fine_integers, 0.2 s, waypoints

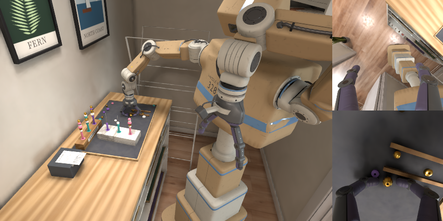R 289 -588 6, 0 0 -100, -92 39 0, 33, tips 0 -25 130, 0 25 130. L 333 237 441, 0 0 -100, 0 -100 0, 126, tips 0 75 146, 0 -74 147. Base. Camera 662 516 806, -42 -72 -54, -87 49 4
28946,-58847,617,17381,-26140,-48,3335,0,-2519,12973,0,2476,13030,33349,23681,44130,-31413,-8,28,12610,0,7455,14602,0,-7401,14657,0,0,0

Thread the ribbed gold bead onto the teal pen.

28953,-58869,563,17380,-26144,-32,2356,0,-2036,12973,0,1971,13032,33343,23660,44131,-31417,-8,8,12610,0,7455,14602,0,-7401,14657,20,5,-2
